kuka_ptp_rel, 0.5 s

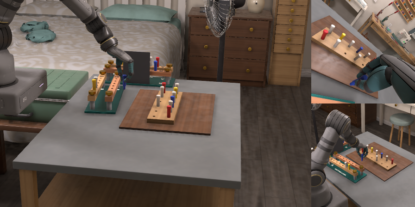R joints 21 29 53 119 -84 46 106, 477 140 116, 0 0 -100, 95 -30 0, 4, tips 13 32 104, 18 48 105, 3 49 105. Torso joints 514. Base. Camera 834 -1588 662, -13 93 -34, 99 15 2

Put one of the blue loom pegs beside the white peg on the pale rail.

PTP_REL {A1 -6.43, A2 -6.67, A3 7.28, A4 7.99, A5 8.47, A6 6.94, A7 11.91}
GRIP(0.0)
